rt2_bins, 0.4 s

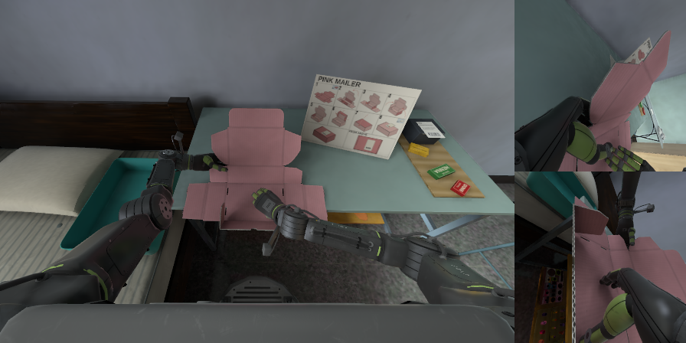R 407 -38 797, 39 -16 -91, 61 78 12, 96, tips 17 -13 123, 21 99 126, 4 107 126, -13 107 122, -28 104 102. L 547 113 873, -44 -90 -4, -81 38 46, 42, tips 15 -19 125, 21 -78 126, 4 -75 125, -12 -75 122, -28 -77 109. Base. Head 0 53. Camera 95 0 1433, 61 0 -79, 0 -100 0

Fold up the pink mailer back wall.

0 129 129 129 130 160 128 0 128 128 128 128 128 128 128 128 128 128 128 128 128 128 128 114 128 118 132 75 125 158 128 128 128 128 130 128 128 129 128 128 128 128 128 128 128 128 128 128 128 128
